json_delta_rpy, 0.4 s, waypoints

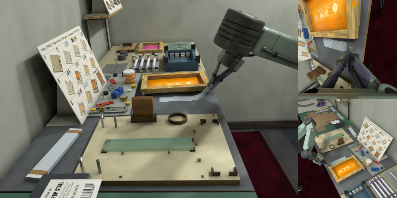R 554 -247 62, 57 0 -82, -82 0 -57, 1. Base. Camera 711 722 454, 9 -90 -42, -100 -7 -7

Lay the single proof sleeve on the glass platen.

{"arm": {"position": {"x": 71.7, "y": 5.0, "z": 130.7}, "rotation": {"roll": 0.0, "pitch": -0.1, "yaw": 0.0}, "grip": 0.00}, "base": {"forward": -0.1, "left": 0.2, "turn_left": 0.0}}
